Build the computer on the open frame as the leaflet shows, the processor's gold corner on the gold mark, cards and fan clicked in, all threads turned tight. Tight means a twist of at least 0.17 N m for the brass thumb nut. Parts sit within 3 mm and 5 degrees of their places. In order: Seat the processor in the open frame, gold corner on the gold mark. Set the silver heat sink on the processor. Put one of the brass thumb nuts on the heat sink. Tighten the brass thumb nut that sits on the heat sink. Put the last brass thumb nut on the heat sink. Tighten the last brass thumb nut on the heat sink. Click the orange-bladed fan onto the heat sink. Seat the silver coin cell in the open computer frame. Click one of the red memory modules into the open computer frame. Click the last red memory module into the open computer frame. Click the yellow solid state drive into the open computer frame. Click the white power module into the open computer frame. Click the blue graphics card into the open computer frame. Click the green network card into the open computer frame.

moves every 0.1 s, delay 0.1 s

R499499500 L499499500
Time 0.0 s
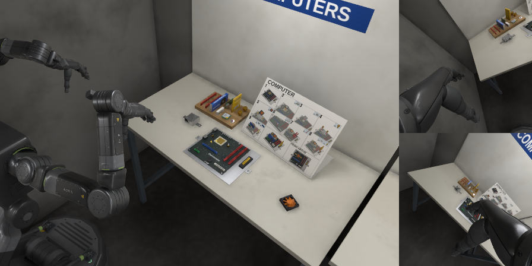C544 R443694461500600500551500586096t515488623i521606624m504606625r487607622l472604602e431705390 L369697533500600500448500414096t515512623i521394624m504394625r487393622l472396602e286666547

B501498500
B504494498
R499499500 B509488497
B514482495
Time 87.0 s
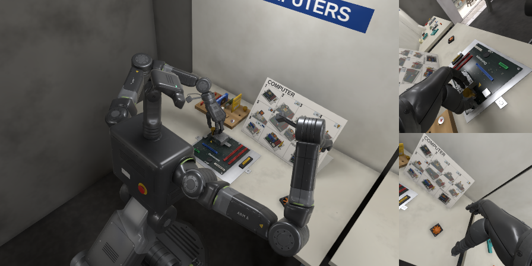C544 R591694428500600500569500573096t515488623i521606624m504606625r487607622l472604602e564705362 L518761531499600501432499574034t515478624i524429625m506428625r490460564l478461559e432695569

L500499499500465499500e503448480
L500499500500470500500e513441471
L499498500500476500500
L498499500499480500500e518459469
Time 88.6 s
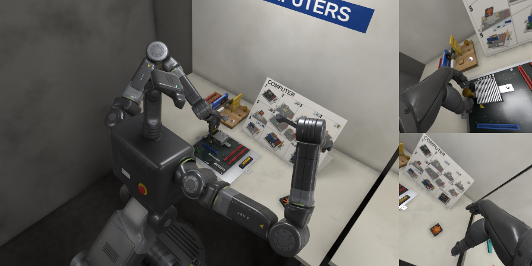C544 R591694428500600500569500573096t515488623i521606624m504606625r487607622l472604602e564705361 L519761531501600500466500406034t515478624i524429625m506428625r490460566l479461560e457673551

L498500500500445501500t500490500i500509500m500511500
L499500499500455500500t500490500i500510500m500511500
L499499500500476500500t501499500i500501500m500501499r500500499
Lt501497499i499500499m500501498r500500498l500500498
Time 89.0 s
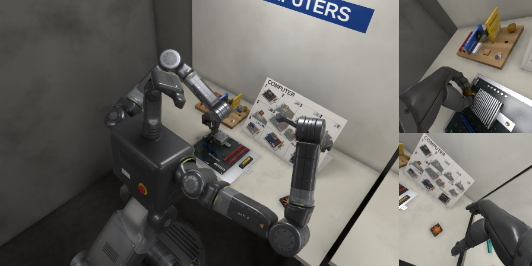C544 R591694428500600500569500573096t515488623i521606624m504606625r487607622l472604602e564705362 L519761531500600500538500408020t514470624i524436625m506435626r490460566l479461560e469679546

L498500499500501500500t502492497i499502498m500504497r500500497l501500497
L499500499500512500500r500500497
L499499500500531500500t500494499i500504500m500505499r500500497l501499497
L499498500500547500500r500500497e476490514
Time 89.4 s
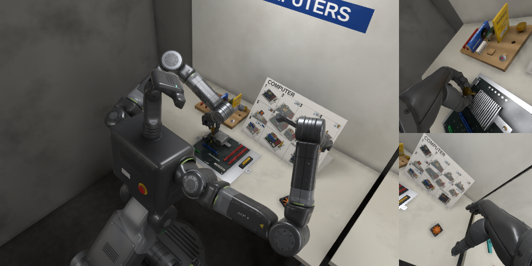C544 R591694428500600500569500573096t515488623i521606624m504606625r487607622l472604602e564705362 L519761531500600500539501408018t516469623i523435624m506435625r490460563l479461557e470679546

L499499500500554500500r500500497l500500498
L499499500499556500500t500493498m500505498r500500497l500500498e463493520
L499499500499555500500t500491497i499505498l500500498
L499499500500555500500t500490497m500506498r500499497l500499498e454502524
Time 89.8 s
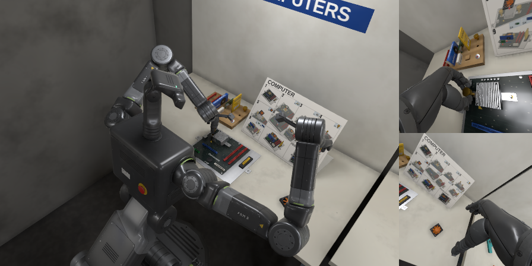C544 R591694428500600500569500573096t515488623i521606624m504606625r487607622l472604602e564705362 L518761531499600500469500405018t515470624i524437625m506436625r490460560l479460554e457676553

L499499500500555500500t500489497l500499498
L499499500499553500500e455509519
L500499500499548499500r499499499l500499499e463505512
L500499500499545499500l500499499e474494503
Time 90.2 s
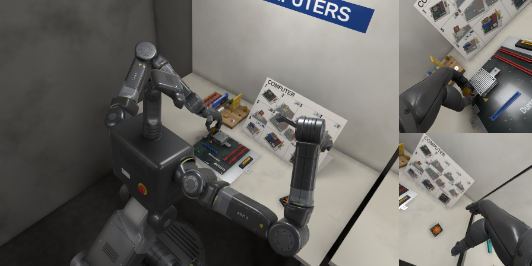C544 R591694428500600500569500573096t515488623i521606624m504606625r487607622l472604602e564705362 L518761531499600500411499454018t515470624i523437625m506436625r490459557l478459552e438678562

L500499499500539500500
L500499500500532500500r500498499
L500499500499528499500e492510506
L501499500499528499500e490530515
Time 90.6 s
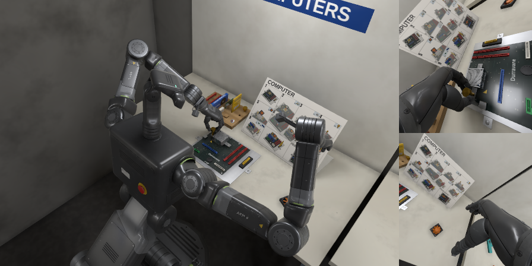C544 R591694428500600500569500573096t515488623i521606624m504606625r487607622l472604602e564705361 L518761531499600501400498508018t515470624i523438624m506437625r490458556l478458551e431676562

L501499499499531499500e491551521
L500499499499533500500e495557519
L500499499499535500500i500502500m500503499e502557514
L500499499500541500500t500486496e513556508
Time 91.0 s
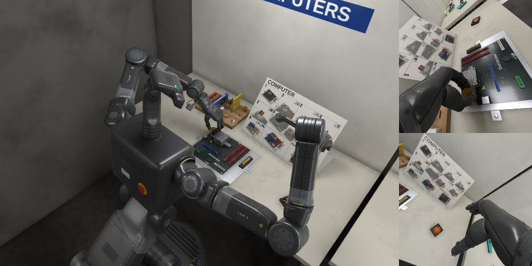C544 R591694428500600500569500573096t515488623i521606624m504606625r487607622l472604602e564705361 L518761531499600500412499548018t516471624i523438624m506438625r490457556l478458551e427693569

L500499500500549500500t499487496
L500499499499554500500t499487496
L501499499499555501500t498487496m500504498
L501499498499556501500i499504498e549508486
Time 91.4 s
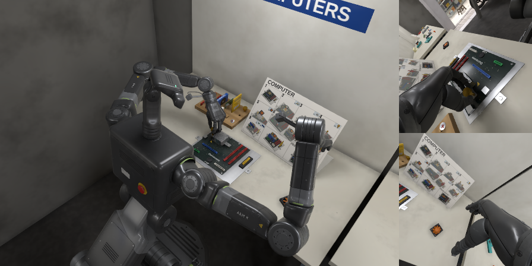C544 R591694428500600500569500573096t515488623i521606624m504606625r487607622l472604602e564705361 L518761531500600501459499591018t517470624i524437625m506437625r490457556l478458551e436710570

L500499498500556500500e551500482
L500499498500557500500t497488497i499504499e548495479
L500499498500556501500
L500499497500556501500e543489475
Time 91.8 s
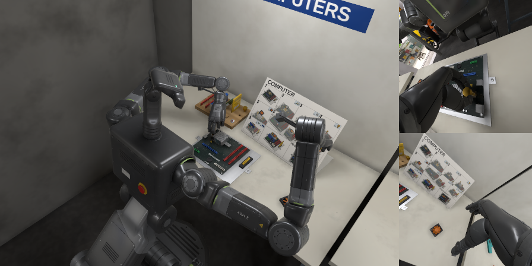C544 R591694428500600500569500573096t515488623i521606624m504606625r487607622l472604602e564705362 L518761532501600500534499594018t517469624i524437625m506437625r490457556l478458551e455711564

L500499497500556501500e536477474
L499498498500541501500e525477480
L499498498501520501500
hold
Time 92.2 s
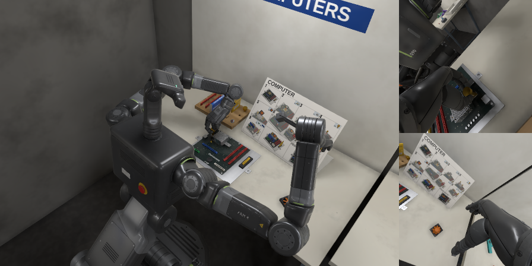C544 R591694428500600500569500573096t515488623i521606624m504606625r487607622l472604602e564705362 L519761532500600500588500548018t517469624i524436625m506436625r490457556l478458551e469704555

Lt496490497i499506498
hold
L499499500500500500500
hold
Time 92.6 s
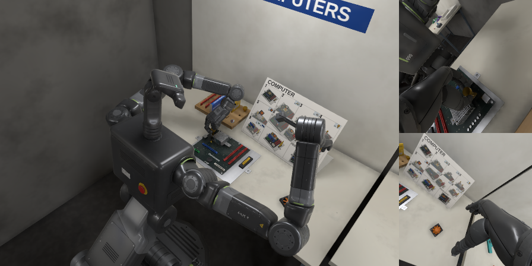C544 R591694428500600500569500573096t515488623i521606624m504606625r487607622l472604602e564705362 L518761532500600500590500545018t516469624i524436625m506436625r490457556l478458551e469704555

hold
hold
L499499498t498493498i499504499m500505498
L499499497t499498500i500501500m500502500
L499499496500499501500t500501500i500499500m500499500
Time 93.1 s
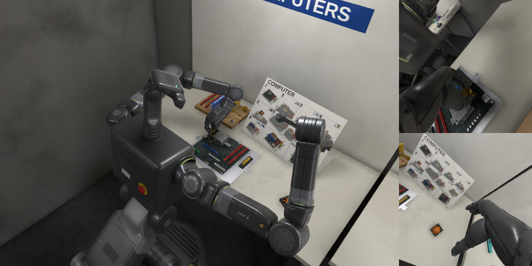C544 R591694428500600500569500573096t515488623i521606624m504606625r487607622l472604602e564705362 L518761532500600500589500545018t515469624i524436625m506435625r490457556l478458551e469704555

L499499497500495501500t500501500i500499500
L499499498501477500500t500501500i500498500m500498500
L498499499501458500500t500502500i500498500m500497500e477502516
L497499501500448500500t500505500i500495500m500495500r500501501l500501501
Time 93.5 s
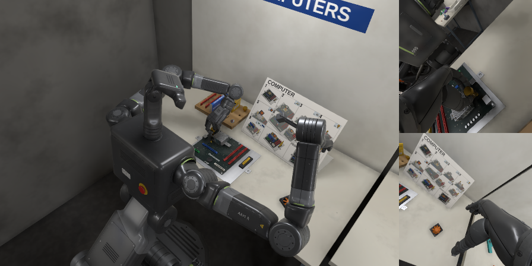C544 R592695428500600500569500573096t515488623i521606624m504606625r487607622l472604602e564705362 L519761531500600501578500563022t515471624i524433625m506434625r490457556l478458551e468705556

L497498501500446500500t500506500r500501502e462498522
L498499500500445500500t500505500m500497500r500502506l501502505
L499498499500444500500r500501504l501501503e454493519
L498498499500444499500t500501500r500501506l501501505
